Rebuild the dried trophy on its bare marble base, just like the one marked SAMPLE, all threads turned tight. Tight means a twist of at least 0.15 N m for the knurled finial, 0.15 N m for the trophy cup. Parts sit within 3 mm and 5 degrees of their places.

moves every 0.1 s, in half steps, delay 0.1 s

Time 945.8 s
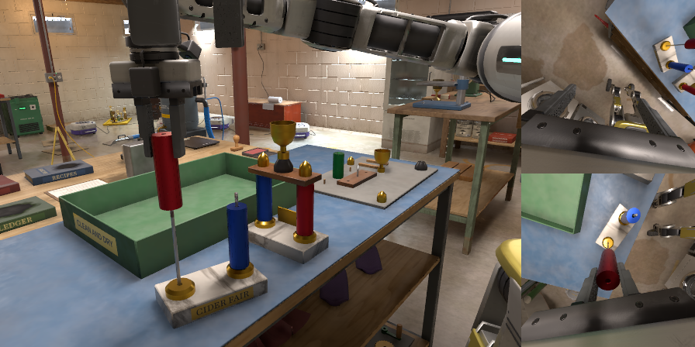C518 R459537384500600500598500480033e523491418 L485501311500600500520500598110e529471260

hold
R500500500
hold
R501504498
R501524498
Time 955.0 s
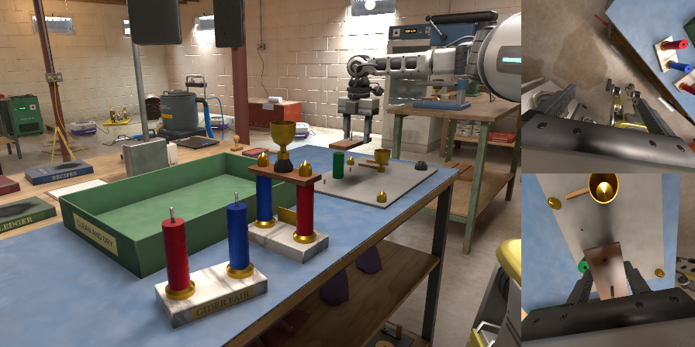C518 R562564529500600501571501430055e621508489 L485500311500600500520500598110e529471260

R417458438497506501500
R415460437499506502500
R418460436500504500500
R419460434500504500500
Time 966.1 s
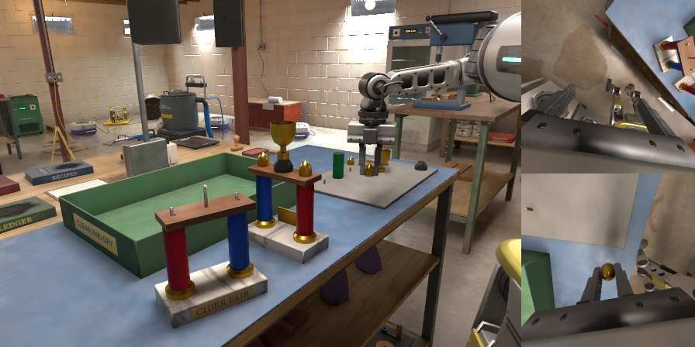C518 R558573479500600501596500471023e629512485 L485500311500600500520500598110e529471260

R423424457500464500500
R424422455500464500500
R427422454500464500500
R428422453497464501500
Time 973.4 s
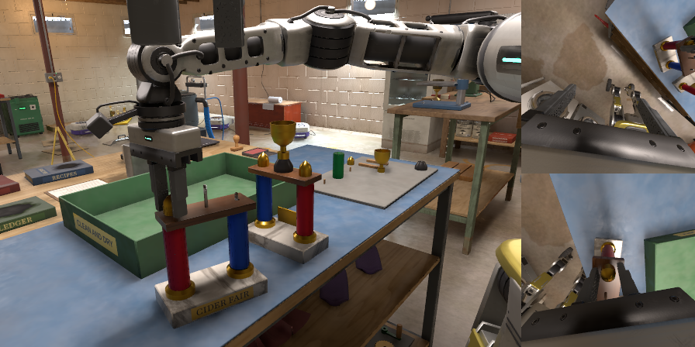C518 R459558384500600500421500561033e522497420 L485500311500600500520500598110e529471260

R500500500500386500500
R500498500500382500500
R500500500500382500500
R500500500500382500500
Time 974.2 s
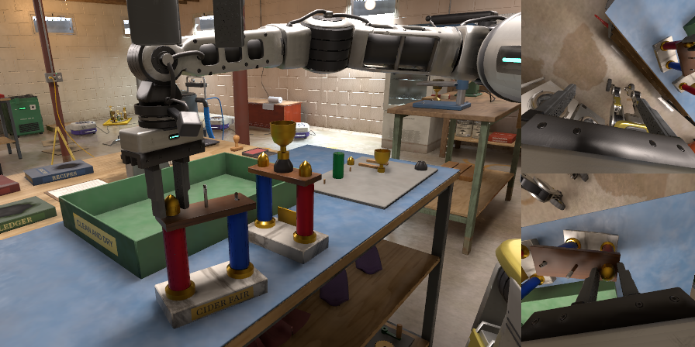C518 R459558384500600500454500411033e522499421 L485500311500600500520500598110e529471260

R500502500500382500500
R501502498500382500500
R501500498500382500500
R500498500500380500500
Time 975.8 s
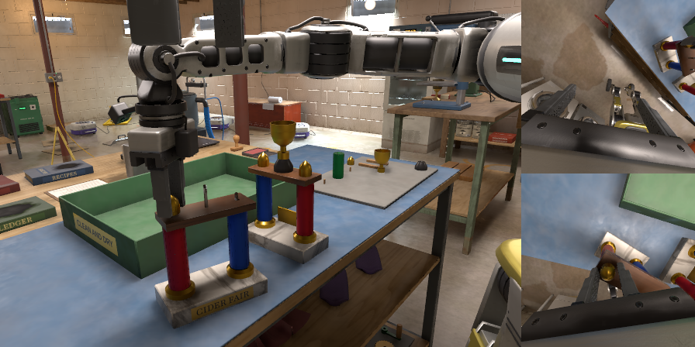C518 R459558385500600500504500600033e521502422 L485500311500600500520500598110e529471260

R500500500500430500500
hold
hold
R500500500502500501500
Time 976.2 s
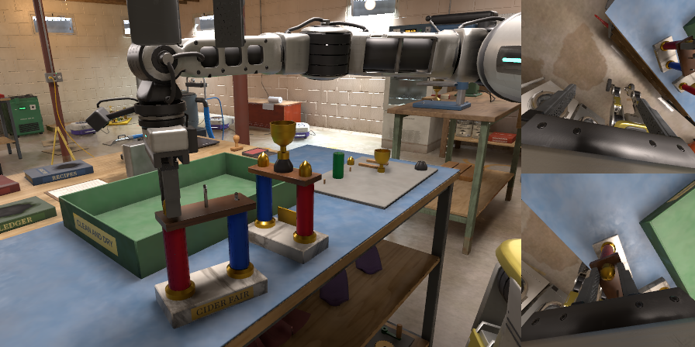C518 R459558385500600500463500593033e521502422 L485500311500600500520500598110e529471260

hold
R500500500500500500500
R500500500500500500486
hold
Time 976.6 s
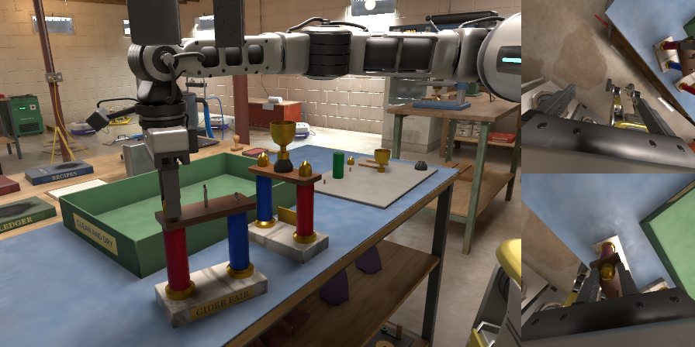C518 R459558385500600500463500593030e521502422 L485500311500600500520500598110e529471260

hold
hold
R500500500500508500495
R500500500500550500500
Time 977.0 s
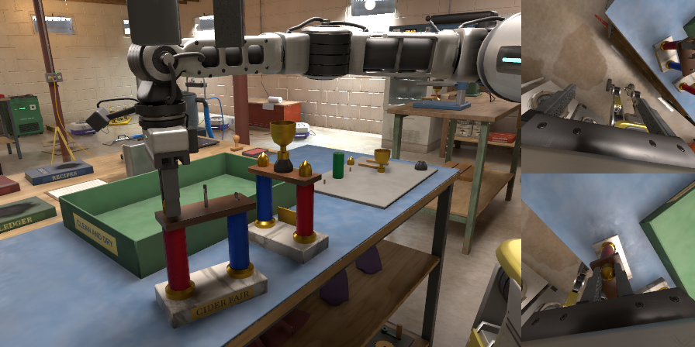C518 R459558384500600500465500594023e521502422 L485501311500600500520500598110e529471260

R500500500500594500500
R500500500500614500500
R500500500498618499500e499490497
R500500500498618499500
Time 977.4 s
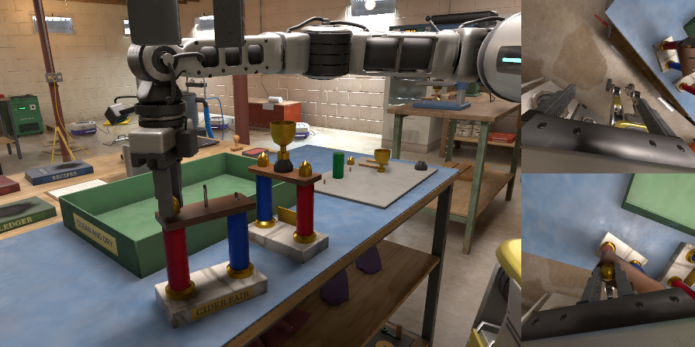C518 R459558384500600500542500591023e521501421 L485501311500600500520500598110e529471260

R502500501500618500500
R502500501500618500500
R502500501500620500500
R502500501500620500500
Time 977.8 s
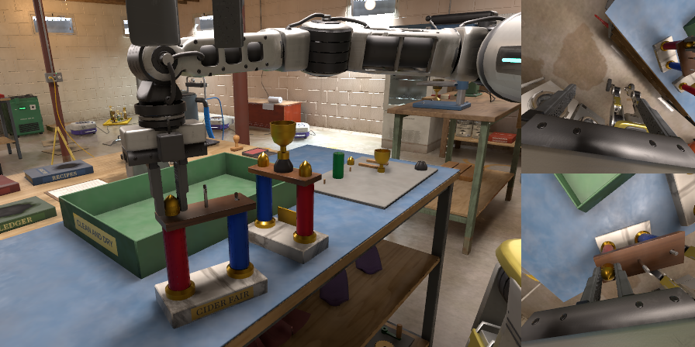C518 R459558384500600500594500535023e521500422 L485501311500600500520500598110e529472260

R502500501500618500500
R502500501500618500500
R502500501500618500500
R500500500500618500500
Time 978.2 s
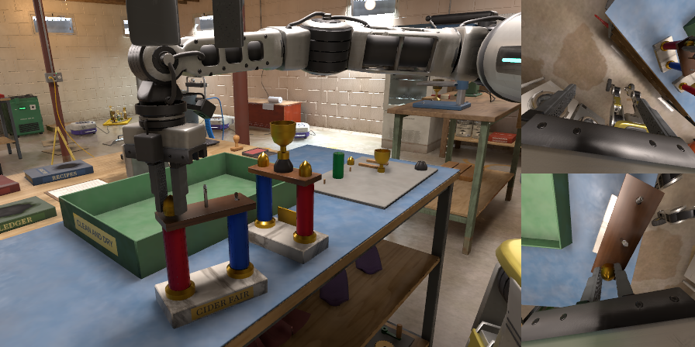C518 R459558384500600500579500439023e521500422 L485501311500600500520500598110e529472260

R501500498500618500500
R501500498500618500500
R501500498498618499500
R500500500498618499500
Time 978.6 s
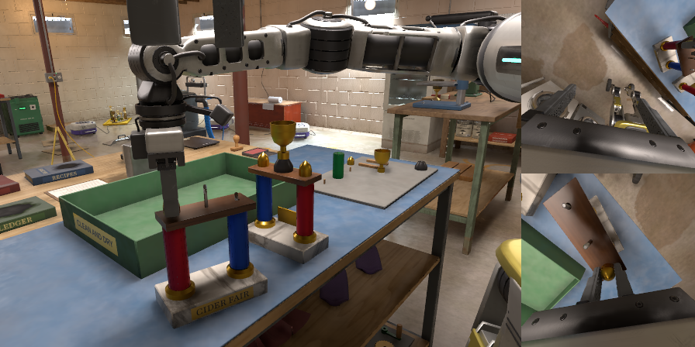C518 R459558384500600500513500401023e522499422 L485501311500600500520500598110e529471260

R500500500500618500500
R500500500500620500500
R500500500500620500500
R500500500500618500500
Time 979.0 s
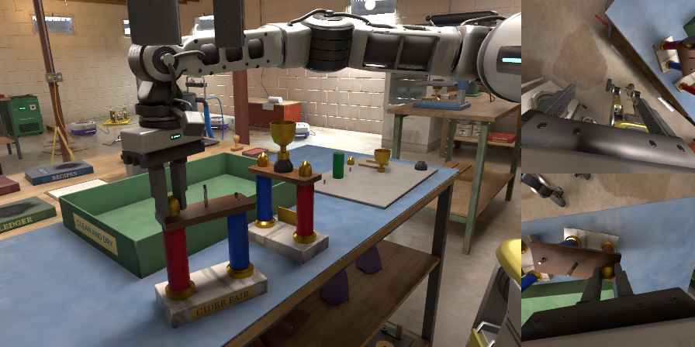C518 R459558384500600500431500428023e522499421 L485501311500600500520500598110e529471260

R500500500498618499500
R500500500498618499500
R500500500500618500500
R500500500501618498500
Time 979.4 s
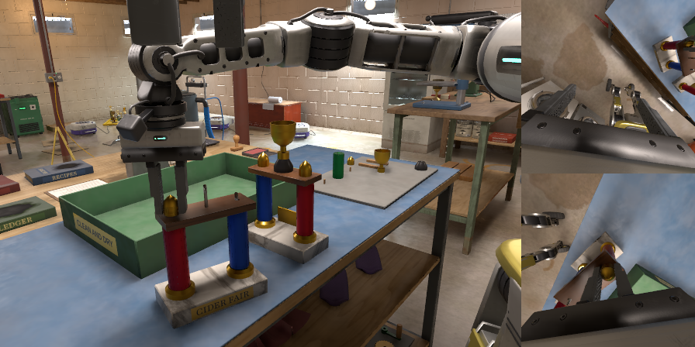C518 R459558384500600500402500520023e522498421 L485500311500600500520500598110e529472260

R500500500500610500500
R500500500500570500500
R500500500500524500510
R500500500500504500500
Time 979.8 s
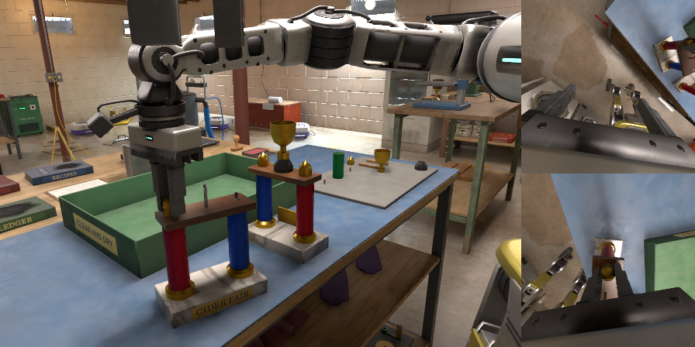C518 R459558384500600500426500567033e522497421 L485500311500600500520500598110e529472260

hold
hold
R500500500500490500500
R500500500500450500500
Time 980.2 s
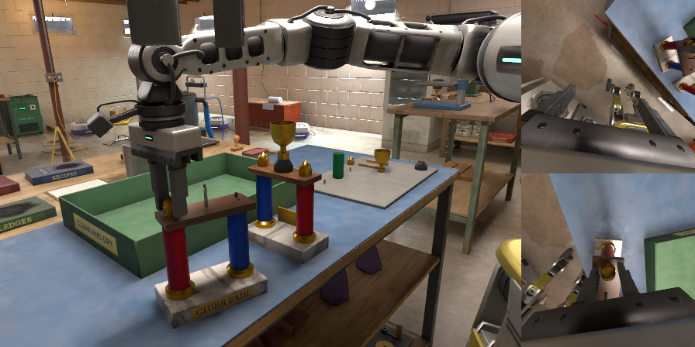C518 R459558384500600500424500565033e522497421 L485500311500600500520500598110e529472260

R500500500500406500500
R500500500500386500500
R502500501500382500500
R500500500500382500500
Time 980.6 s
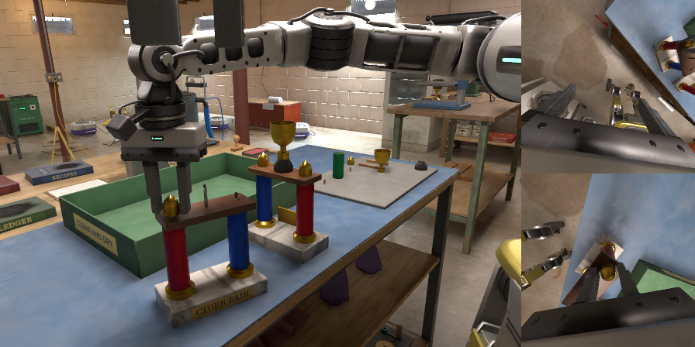C518 R459558384500600500400500503033e522498421 L485500311500600500520500598110e529472260

R501502498500382500500
R501500498500382500500
R500500500500382500500
R500500500500382500500
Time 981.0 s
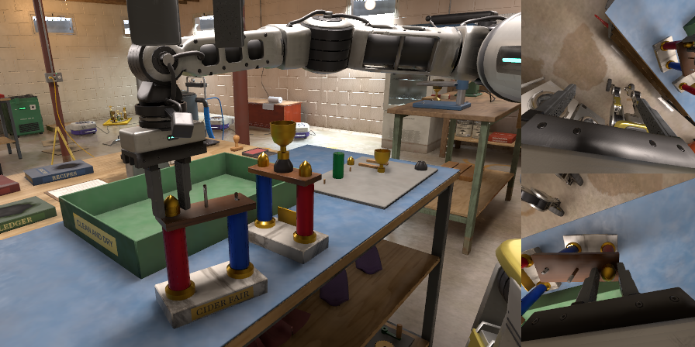C518 R460558384500600500444500417033e521499421 L485500311500600500520500598110e529472260

R500500500500382500500
R500500500499382502500
R500500500499382502500
R500500500500380500500
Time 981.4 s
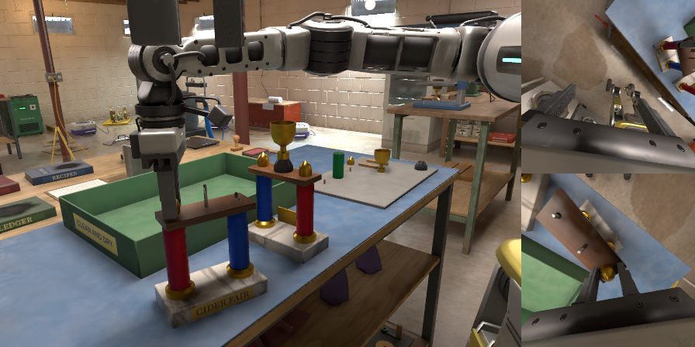C518 R460558384500600500530500404033e521500422 L485500311500600500520500598110e529472260

R500500500500380500500
R500500500500382500500
R501500503500382500500
R500500500500382500500
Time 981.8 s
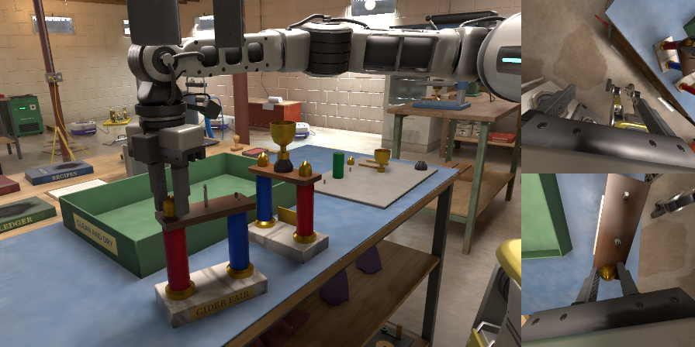C518 R460558385500600500593500464033e521501422 L485500311500600500520500598110e529472260

R500500500500382500500
R500500500500382500500
R500500500499382502500
R500500500499382502500
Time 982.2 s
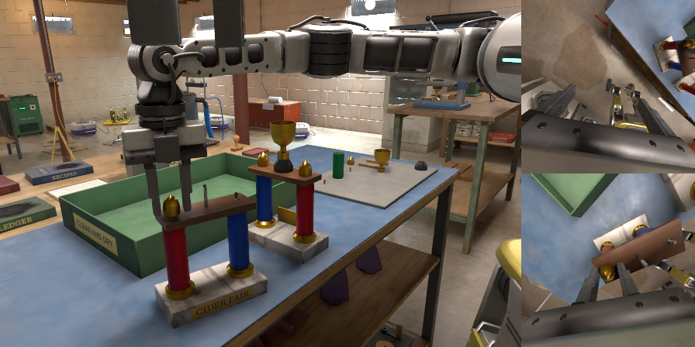C518 R460558384500600500586500550033e521501422 L485501311500600500520500598110e529472260

R500500500500382500500
R499500502501382498500
R498500499500382500500
R498500499500382500500
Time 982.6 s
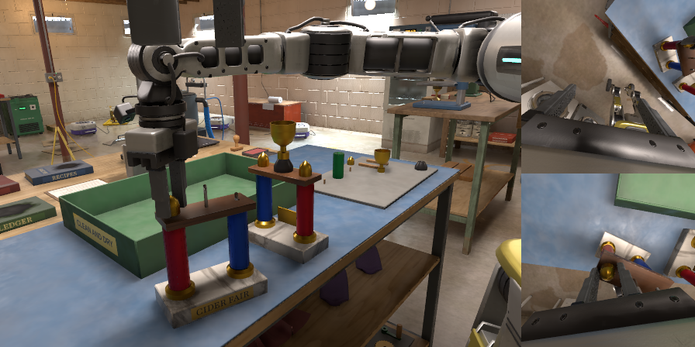C518 R460558384500600500515500599033e521502422 L485501311500600500520500598110e529472260

R500500500500390500500
R500500500500430500500
R500500500
hold
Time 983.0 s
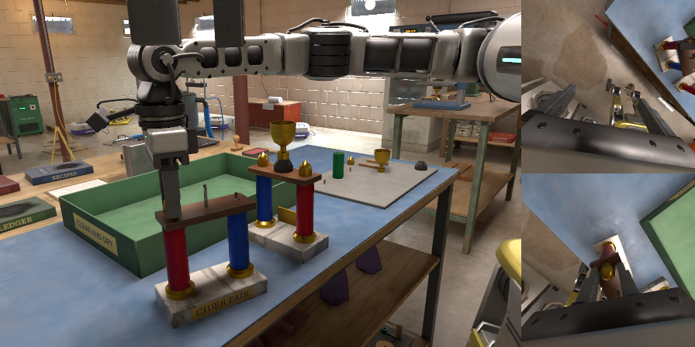C518 R459558385500600500463500593033e521502422 L485501311500600500520500598110e529472260

hold
R500500500500500500486
hold
hold
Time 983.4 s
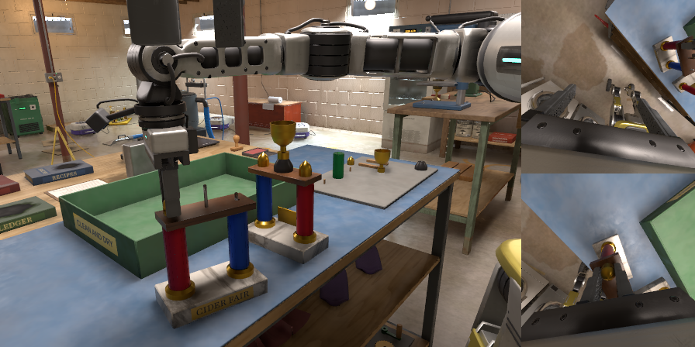C518 R460558384500600500462500593023e521502421 L485500311500600500520500598110e529472260

hold
R500500500500528500495
R500500500500574500500
R500500500500606500500e502488501
R500500500500616500500
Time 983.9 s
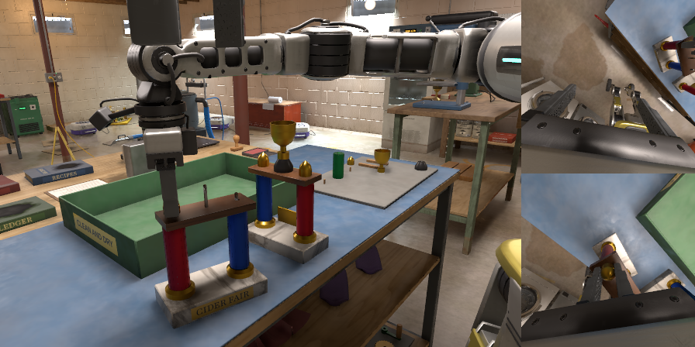C518 R460558384500600500498500600023e521501422 L485500311500600500520500598110e529471260

R500500500500618500500
R500500500500620500500
R502500501500620500500
R502500501500618500500
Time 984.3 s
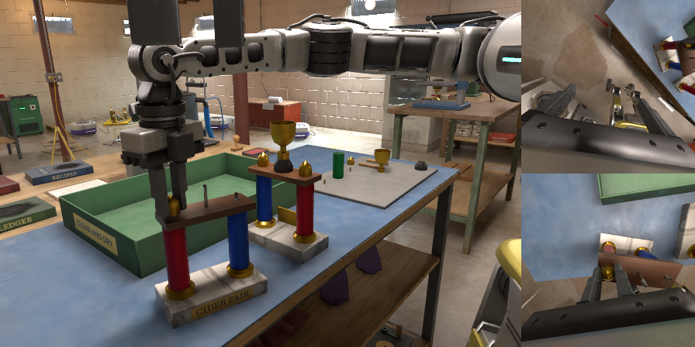C518 R459558384500600500577500564023e521500422 L485501311500600500520500598110e529471260

R502500501500618500500
R502500501500618500500
R502500501500618500500
R502500501500618500500
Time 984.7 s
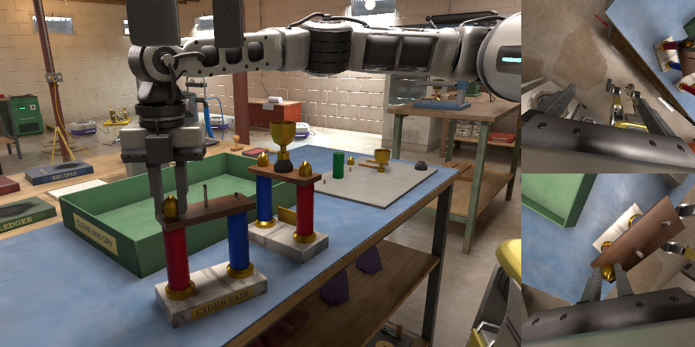C518 R459558384500600500600500491023e521500422 L485501311500600500520500598110e529471260

R503500499500618500500
R503500499500618500500
R503500499498618499500
R501500498498618499500
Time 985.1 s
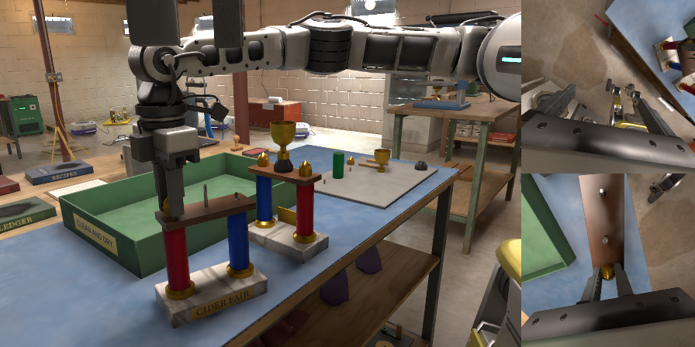C518 R459558384500600500545500411023e521499422 L485501311500600500520500598110e529471260

R501500498498620499500
R501500498498620499500
R501500498498618499500
R501500498498618499500
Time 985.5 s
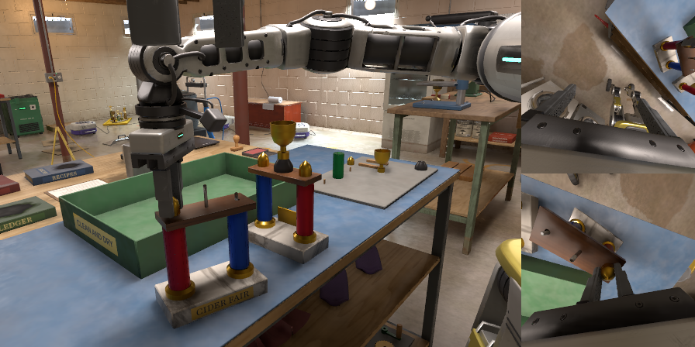C518 R459558384500600500458500409023e522499421 L485501311500600500520500598110e529471260

R501500498498618499500
R501500498500618500500
R500500500500618500500
R500500500500618500500
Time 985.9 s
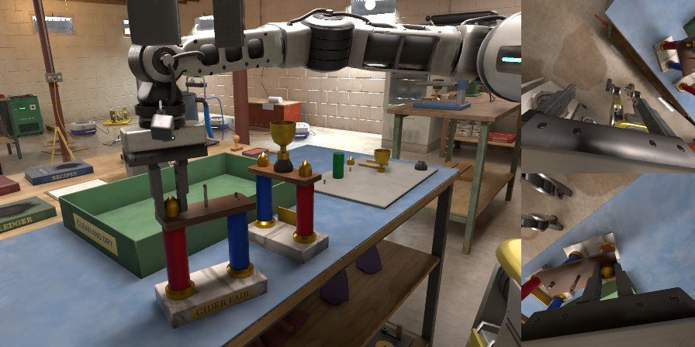C518 R459558384500600500403500476023e522498421 L485501311500600500520500598110e529471260

R500500500500618500500
R500500500500618500500
R500500500500592500500
R500500500500544500500
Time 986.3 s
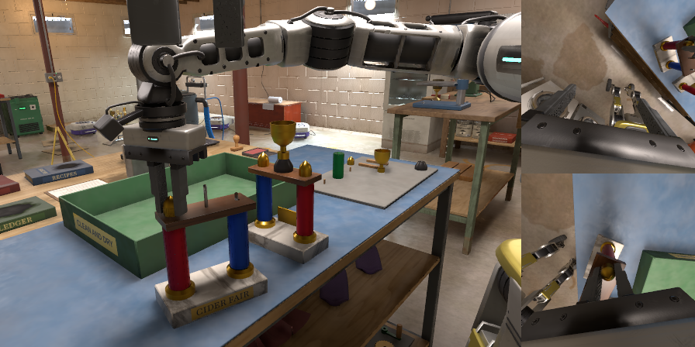C518 R459558384500600500419500558023e522497421 L485500311500600500520500598110e529471260

R500500500500512500510
hold
hold
hold
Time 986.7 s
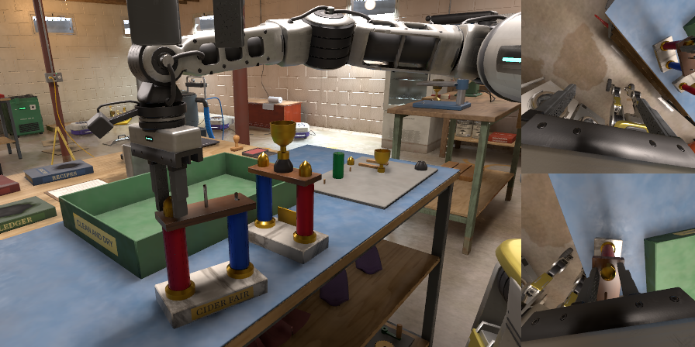C518 R459558384500600500426500567033e522497421 L485501311500600500520500598110e529471260

R500500500500472500500
R500500500500426500500
R500500500500394500500
R500500500500382500500
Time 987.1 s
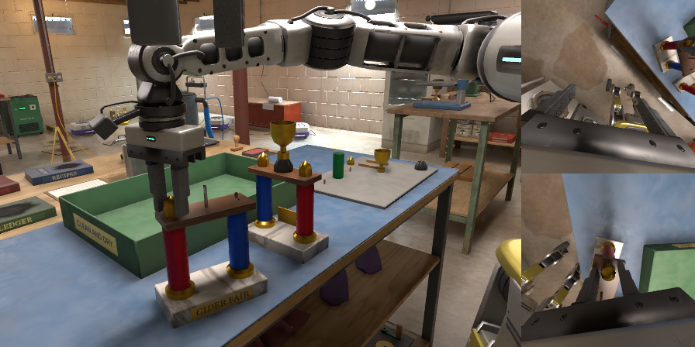C518 R459558384500600500411500546033e522497421 L485500311500600500520500598110e529471260

R500500500500382500500
R500500500500382500500
R500500500500382500500
R500500500500382500500
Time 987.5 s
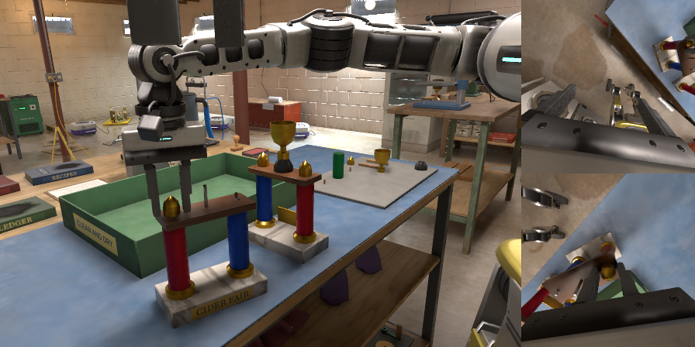C518 R460558384500600500414500450033e521499421 L485500311500600500520500598110e529471260

R500500500500382500500
R500500500500382500500
R500502500500382500500
R502502501500382500500
